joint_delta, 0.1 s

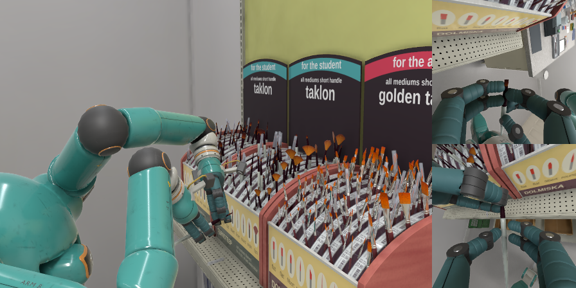R joints 91 34 -38 121 73 -80 162, 393 112 200, 25 70 -67, 54 -68 -50, 10, tips 0 -13 144, 12 14 146, -12 14 146. L joints 157 -14 127 124 -86 -108 35, 438 137 204, 29 -59 -75, 7 -77 63, 0, tips 0 10 129, 12 -6 130, -12 -7 131. Torso joints 449. Camera 564 -833 520, -14 98 -15, 99 14 -2

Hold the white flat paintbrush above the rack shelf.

R498496495499493502500508t500495502i500502501m500502501 Lt500497498i500504498m500504498
